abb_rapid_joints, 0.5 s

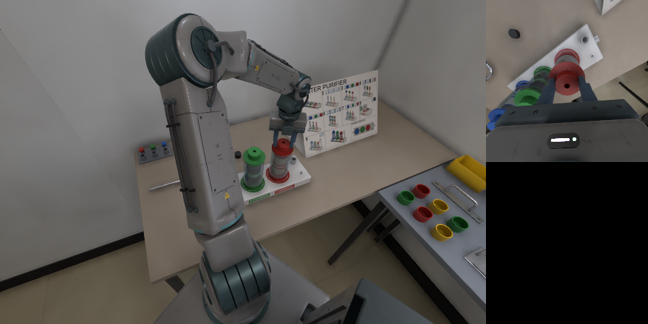R joints 27 35 -60 110 37 56 136, 206 -441 1061, 1 -1 -100, -86 -51 0, 45. Torso joints 601. Base. Head -52 49. Camera -28 88 1609, 40 -52 -75, -79 -61 0
MoveAbsJ [26.6,34.9,-59.9,109.9,36.8,56.4,136.0], vmax, fine, tool0;
g_MoveTo 44.8;
Set_torso [600.7];
Set_base [0.0,0.0,0.0];
Set_head [-52.1,49.0];

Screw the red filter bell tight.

MoveAbsJ [23.9,38.0,-64.8,110.0,41.2,58.9,154.8], vmax, fine, tool0;
g_MoveTo 39.3;
Set_head [-52.0,49.0];
